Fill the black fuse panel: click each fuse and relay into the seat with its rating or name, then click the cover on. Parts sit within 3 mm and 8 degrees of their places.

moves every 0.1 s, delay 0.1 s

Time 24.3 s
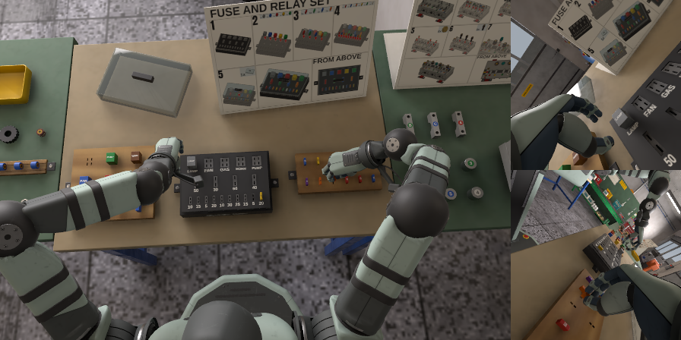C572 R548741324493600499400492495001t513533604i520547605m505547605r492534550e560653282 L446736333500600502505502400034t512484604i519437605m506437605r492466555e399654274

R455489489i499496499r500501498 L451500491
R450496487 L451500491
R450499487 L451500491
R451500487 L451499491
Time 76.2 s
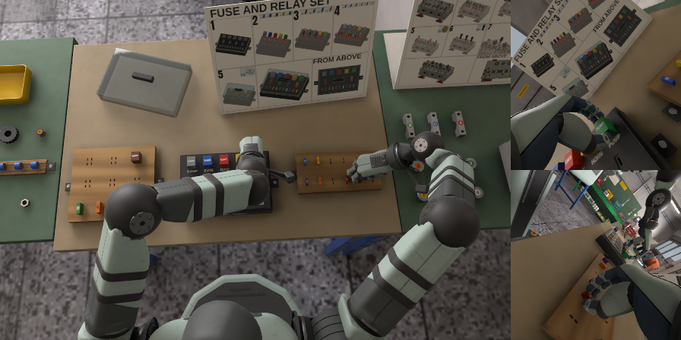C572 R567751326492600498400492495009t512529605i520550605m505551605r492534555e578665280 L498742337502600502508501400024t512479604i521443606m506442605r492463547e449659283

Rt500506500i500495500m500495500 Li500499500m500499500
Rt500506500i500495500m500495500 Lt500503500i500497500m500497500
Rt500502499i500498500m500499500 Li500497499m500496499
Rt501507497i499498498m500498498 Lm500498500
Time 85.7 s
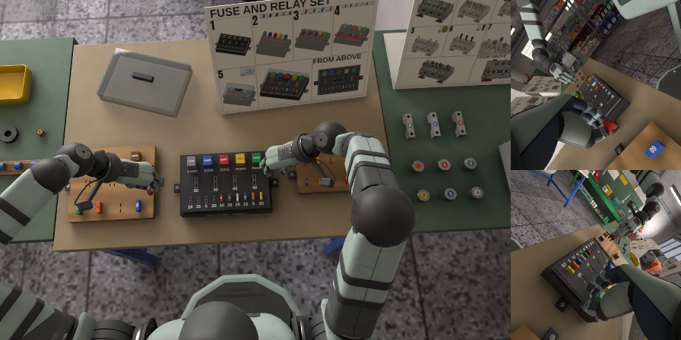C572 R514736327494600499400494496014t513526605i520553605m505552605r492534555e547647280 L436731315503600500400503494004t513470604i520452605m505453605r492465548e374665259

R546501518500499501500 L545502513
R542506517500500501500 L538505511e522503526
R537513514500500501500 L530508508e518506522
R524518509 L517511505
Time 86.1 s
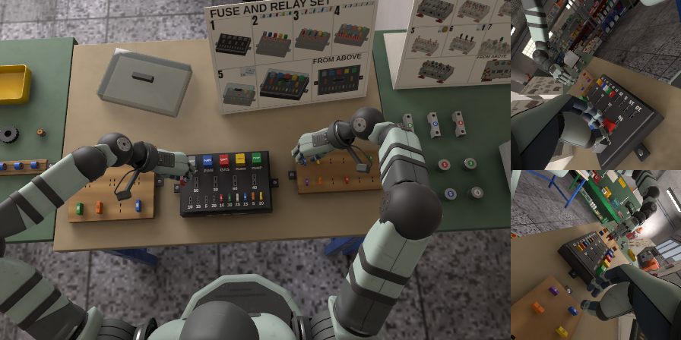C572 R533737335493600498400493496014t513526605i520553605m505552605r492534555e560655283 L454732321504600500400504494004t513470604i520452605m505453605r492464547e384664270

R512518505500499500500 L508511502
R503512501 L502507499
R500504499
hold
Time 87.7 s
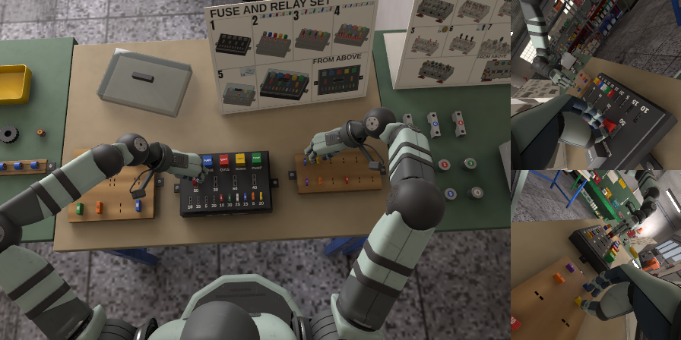C572 R540746338492600498400492495014t513526605i520553605m505552605r492534555e565663287 L459739322505600500400505499004t513470604i520452605m505453605r492464547e387667275

L500503499i498507497m500507496r500499500
hold
hold
hold
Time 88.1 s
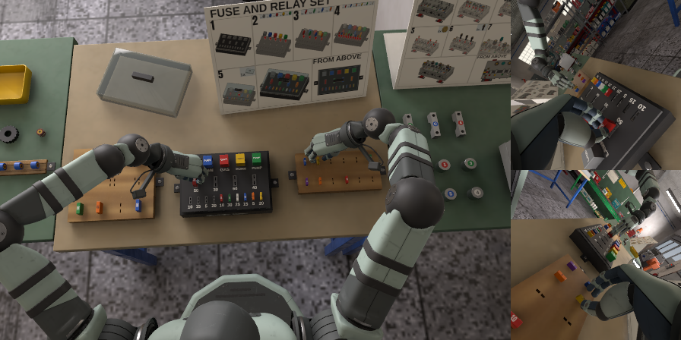C572 R540747338492600498400492495014t513526605i520553605m505552605r492534555e564664288 L459740322504600500400504500004t513470604i519453605m505453605r492464547e388667276

R499502499 L499504499t501485494i499507497m499508496
R499505499 L499507498t502478491i498511496m499511495
R500506499 L498509498t502477490m499511494
R500505499 L498511498i498511495m500512494
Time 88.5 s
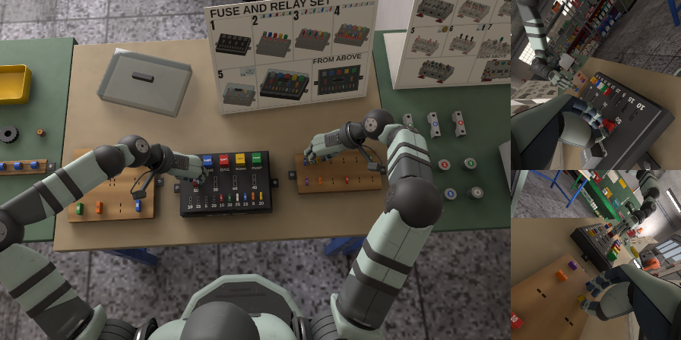C572 R540748338492600498400492495014t513526605i520553605m505552605r492534555e564664288 L459742322505600501400505500003t512469604i519453605m505453605r492463547e388668276

R499505499 L498511498
R499505499 L497512498
R499504500 Lm497510495
L498509498
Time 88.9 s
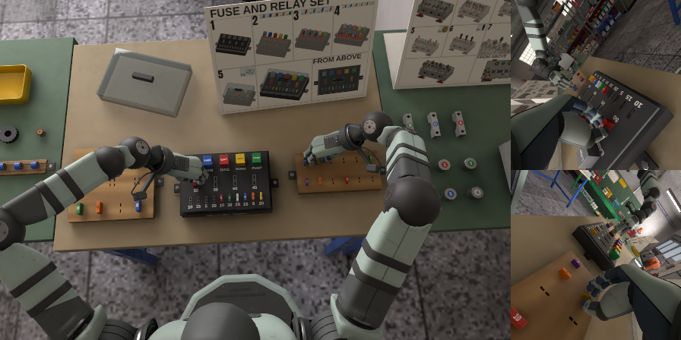C572 R540751338492600498400492495014t513526605i520553605m505552605r492534555e564665289 L459743322505600501400505500003t513469604i519453604m508454605r492463547e388669276

hold
hold
R500499500 L499502499t502483493i499508497m499509496
R500498500t500502500i500498500m500498500 L500498499t501494498i500503499m500503499
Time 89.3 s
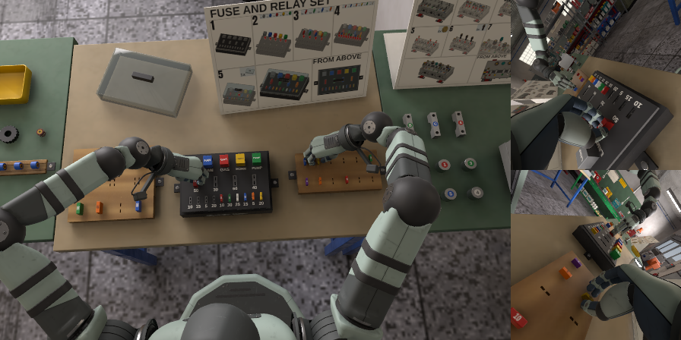C572 R540751338493600498400492495014t513526605i520553605m505552605r492534555e564666289 L459743322505600501400505500003t512469604i519453604m506453605r492463547e388669276

Rt500505500i500495500m500495500 L500497499t500501500i500500499m501500500
Ri500494500 Li500499500m500499500
Rt500505500i500494500m500495500 Lt500501500
Rt500505500i500494500m500495500 Li500499500m500499499
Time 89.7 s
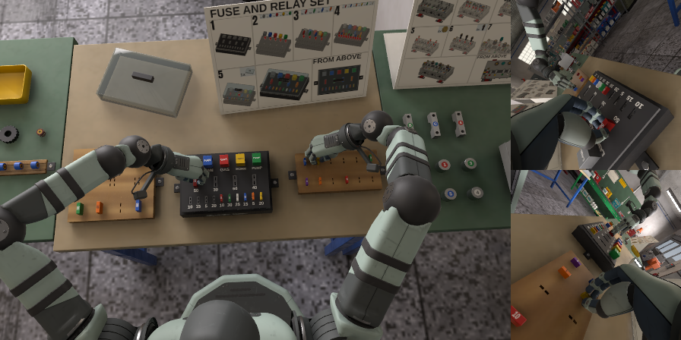C572 R540750338492600498400492495006t513530605i520548606m505548605r492534555e564666289 L459743322504600500400504499007t513471604i520451604m506452605r492463547e388668276

Rt499505500i500494500m500495500 Lt500502500i499498500m500498499
Rt500503499i500498499m500499499 Li499497500m500497499
Rt500507497i499497498m499498498r500500498 Li500498500m500498500
Rt501510496i499497498m499497498 L500499499t500502500i501498500m500497500r500502503
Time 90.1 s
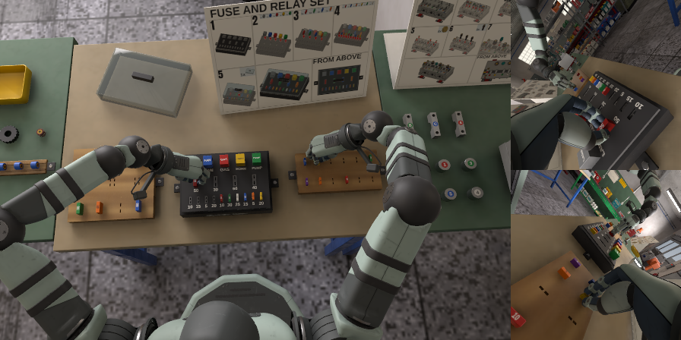C572 R540750338492600498400492495002t513530605i520544606m506546606r492534555e564665289 L459743322504600500400504499011t513473604i519449605m506449604r492463547e388668276

R500496499i499498498r500500497 L500493499t500502500i501498500m499497500r500501504
R500490498i499498498 L497486498t500502500r500501504
R499481498i499498498m500497498r500500498 L486483496i500499501m499498501r500501505
R496474496 L473485492500499500500t500501500i500499501m500499501r500501504
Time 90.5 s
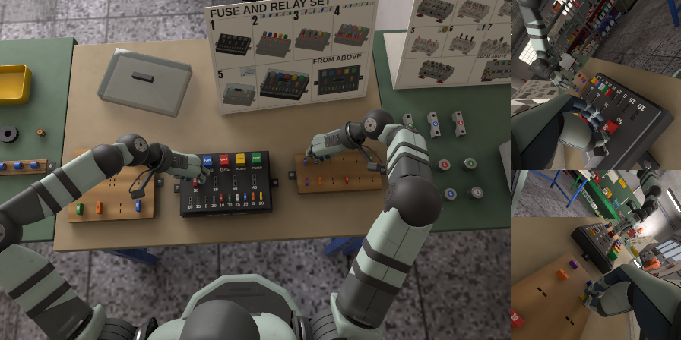C572 R540748338492600498400492495001t512531605i519543606m505546605r492534552e564664288 L458739322504600500400504499016t513475604i520447605m505446604r492465551e388667275

R486468493t502509497i500499498r500500498 L460491489r500501504
R475467489 L451496488500499500500e474504475
R461477484 L447499488e474507474
R451490480i499496498r500500498 L447500487500499501500
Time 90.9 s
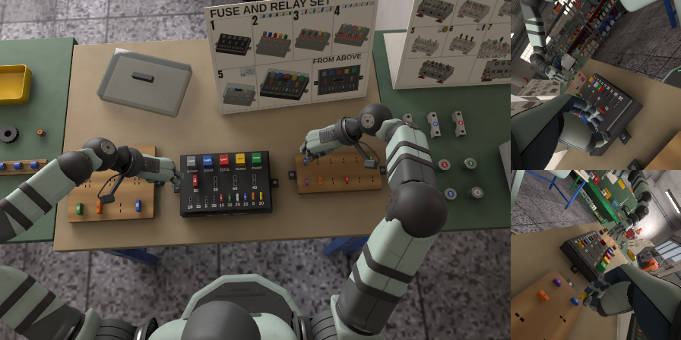C572 R533735335492600498400492495001t513532604i520545605m505546605r492534550e562656283 L441736318505600500400505498017t512475604i520446606m505446605r492466555e378666265

R447498478 L448501488
R448500478 L448500488499499501500
R448500478r500501498 L448499487
R448500478 L449499487
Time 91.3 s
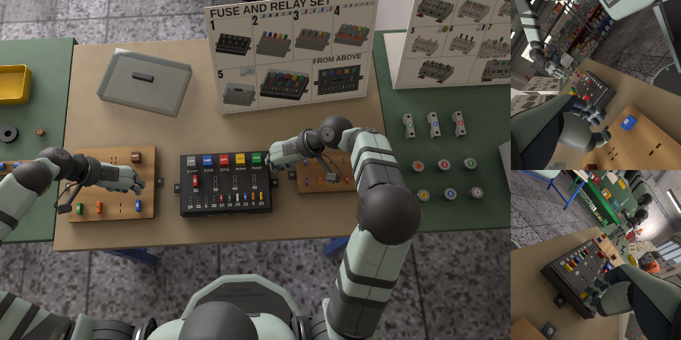C572 R511734327493600498400492495001t513532604i520546605m505546605r492534549e548647280 L419736313504600500400504497017t512475604i520446606m505446605r492466555e370668253

R448500477 L449499488500499501500
R449501478 L449500488
R450501479r500501499 L452502488500499501500
R452503480 L457506490e499501497
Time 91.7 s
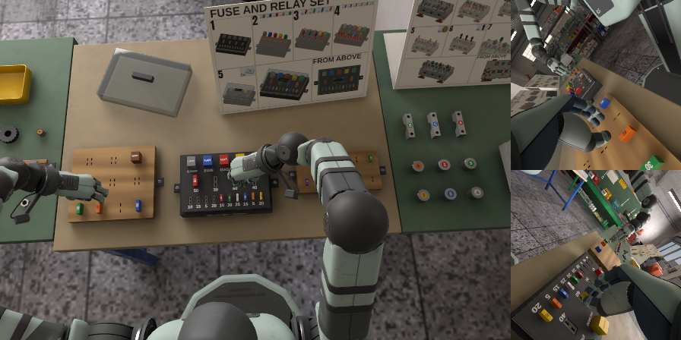C572 R488734318493600498400492495001t513532604i520546605m505546605r492535547e535643277 L397736308505600500400505495017t512475604i520446606m505446605r492466555e366669245

R461508483 L469512492499499501500
R471514487 L481515495
R483516492 L492510498
R493514496 L499503499
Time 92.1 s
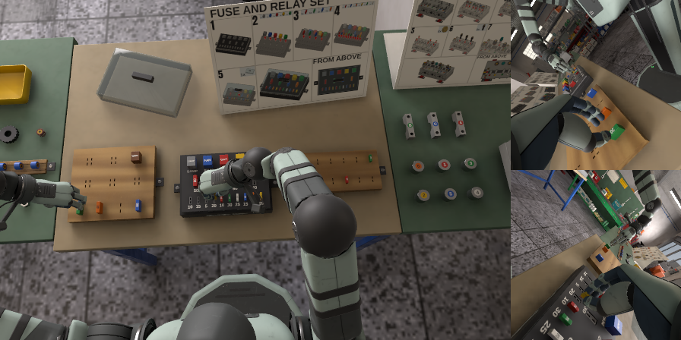C572 R472738312493600498400492495001t513532604i520546605m505546605r492536546e524643275 L385741305504600499400504494017t512475604i520446606m505446605r492466555e365670244

R499509498
R501503498501500501500
R501499499
hold
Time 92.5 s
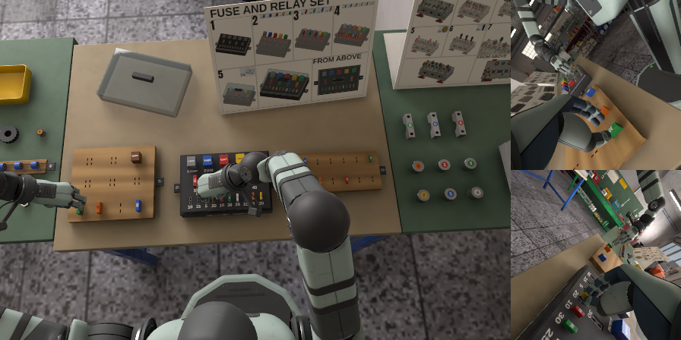C572 R471742311492600499400492495001t513532604i520546605m505546605r492536546e522645277 L385742305504600499400504494017t512475604i520446606m505446605r492466555e365670244

hold
hold
R503500499 L502499499
L503499499
R502499499
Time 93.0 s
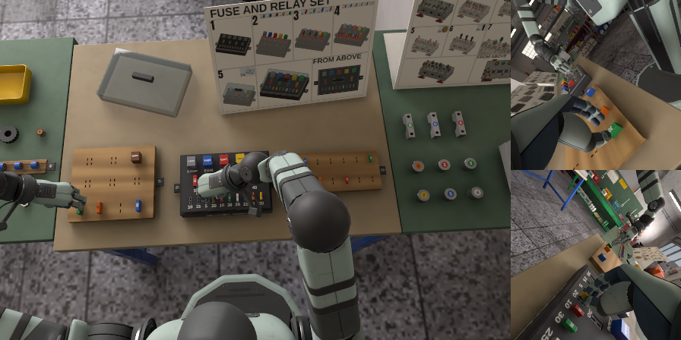C572 R472742311492600499400492495001t513532604i520546605m505546605r492536546e522645277 L385742305504600499400504494017t512475604i520446606m505446605r492466555e365670244

hold
L501499498
hold
R501500500t501512495i498493497m500495497r500500501 L501500499
R501502500501501499500t502516493i498491496m500493496 L501502499
R501504500i498490496 L501504499
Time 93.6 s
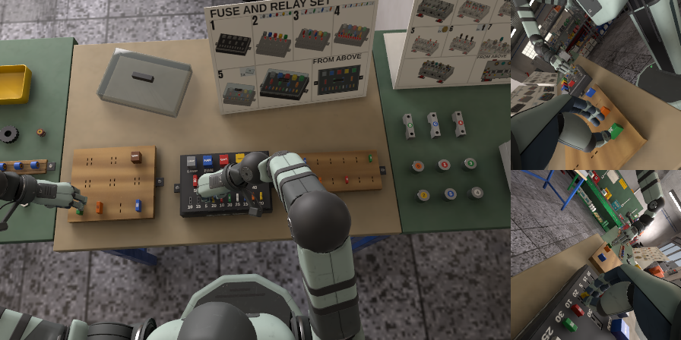C572 R472742312492600499400492495001t513532604i520546605m505546605r492536547e522645277 L385742305504600499400504494017t512475604i520446606m505446605r492466555e365670244

R501504499m499493497 L501506498
R501504499500500498500 L501506498
R502506499500500496500 L501505499
R502506498500500496500 L501504499
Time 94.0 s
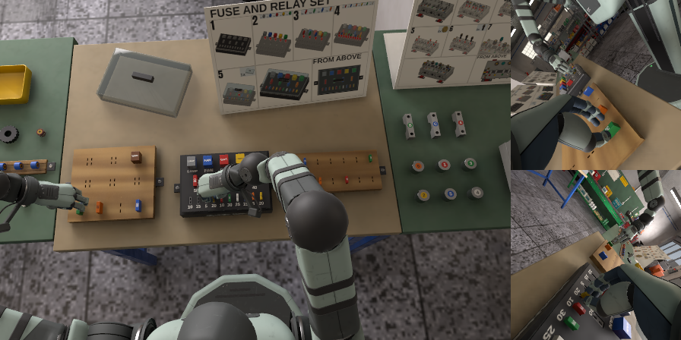C572 R472743312493600500400493496000t513533604i520545605m505546605r492536547e521646277 L385744305504600499400504494017t512475604i520446606m505446605r492466555e365671244

R502505499500500497500
hold
hold
hold
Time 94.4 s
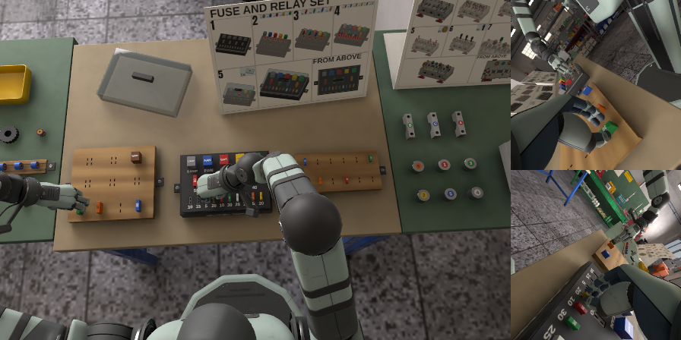C572 R472744312497600500400497495000t513533604i520545605m505546604r492536547e519646276 L385746305504600499400504494017t512475604i520446606m505446605r492466555e365672244

R503505498500500498500t502519492i497489495m500491496 L501501499
R503507498500500496500t502520492i497488495r500500499e499502502 L501504499
R503509498t502520491e503503505 L501506499
R504510499m498491496e504505507 L501505500
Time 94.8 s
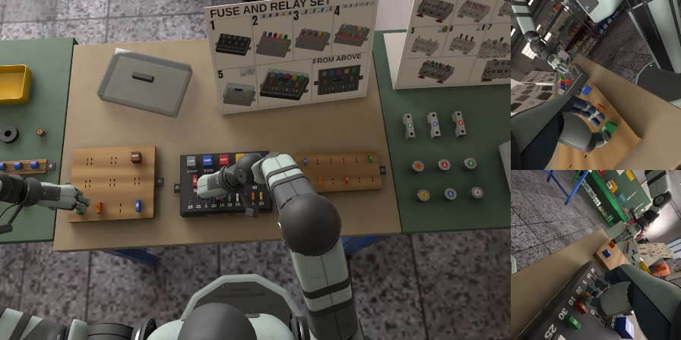C572 R472744312499600500400499495000t513533604i519545605m506545604r492536547e519645276 L385746305504600499400504494017t512475604i520446606m505446605r492466555e365672244

R504510499e502505506
hold
hold
hold
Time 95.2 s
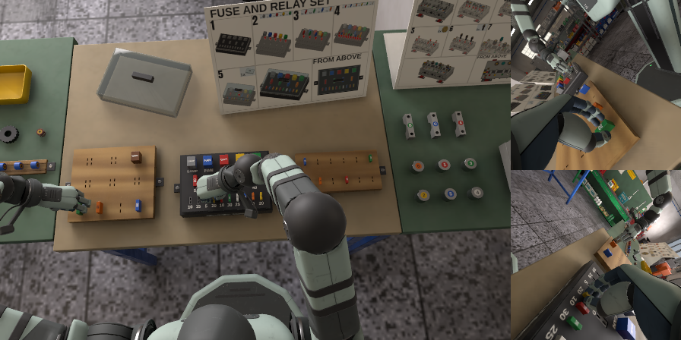C572 R472745312500600500400500495000t513533604i519545605m505545604r492536546e521646277 L385748305504600499400504494017t512475604i520446606m505446605r492466555e364673245

hold
R503503500t502516494i499492497m500493497 L501500500
R501499500t501506498i500497499m500497499 Lt500499500i500503500m500502500
R501498500t500499500i499500500m500500499 L502500500t500496500i500506500m500505500
Ri499500500m500501500 Lm500505500
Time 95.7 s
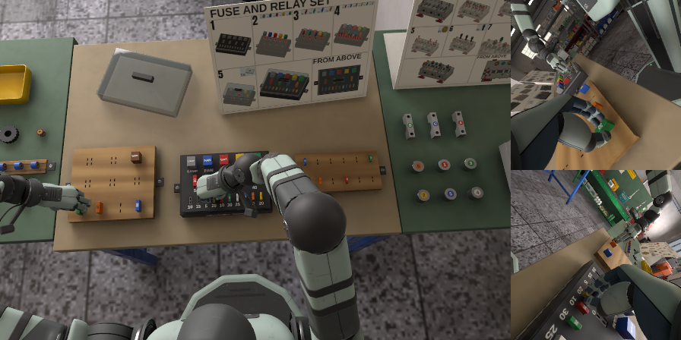C572 R472745312500600500400500495000t513532604i519545605m505545605r492536546e521646277 L385748305504600499400504494017t512475604i520446606m505446605r492466555e364673245

Rt500499500i499501500 Lt500496501i500506500m500506500
Rm500501500 Lt500496501i500506500m500506500
Rt500498499i500502499m500502499 L501499499t500496500i500506500m500506500
Li499503499m500502499
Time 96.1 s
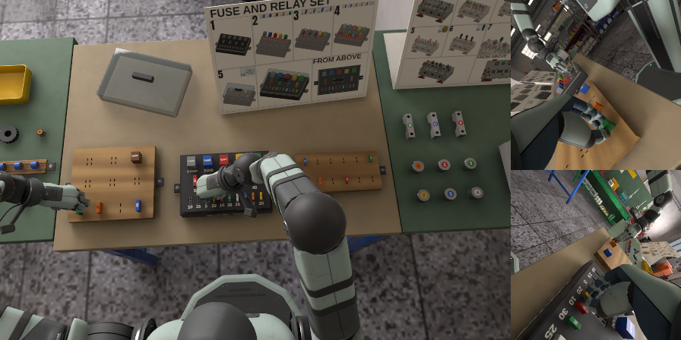C572 R472744312501600500400501495004t513531604i519547606m505547605r492536546e521645277 L385748305504600499400504494007t512472605i520453606m505452606r492466555e364673245

Lt501490497i499504498m500503498r500500499
Rt499498500 Lt502485494i498506496m499505496r500500497
Rt499498501 Lt502483494i498507497m499506497
R501498498t499496501i500502500m500502500 L501498499i498509497m499508496
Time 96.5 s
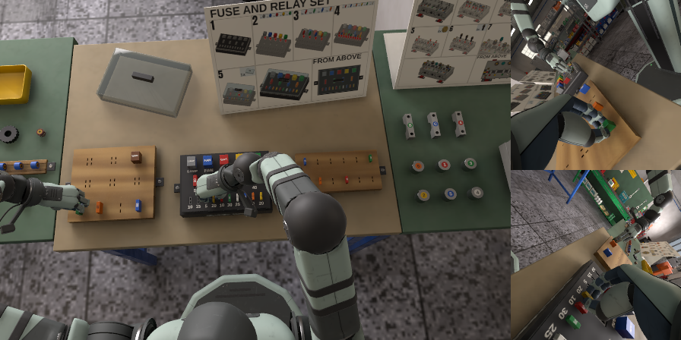C572 R472744312501600500400501495006t513530603i519549605m505549604r492536546e521645277 L385748305504600499400504494005t513471605i520454606m506453606r492466554e364673245

R501493499t499496501 L501495499r500500498
R503486499t500496501 L501490499r500500498
R512480501500500501500 L502482498r500500498
R523480502t501500500i501502500m500501501r500499504 L504475499
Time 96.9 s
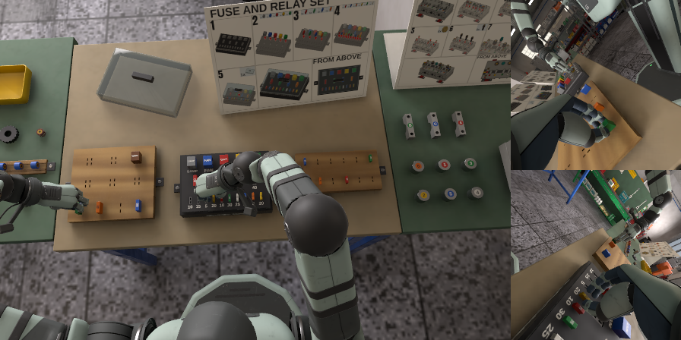C572 R472741312501600500400501495012t512526604i519550605m505551604r492536546e521644275 L385747305504600499400504494004t513470605i520454606m505453605r492466551e365672245

R536485506500500502500r500499505 L511468500r500500498
R546493508500500502500m500501501r500500506 L521466503
R551498508r500499505 L535476506
R553499509499500501500m500501500r500499504 L546487508r500499498
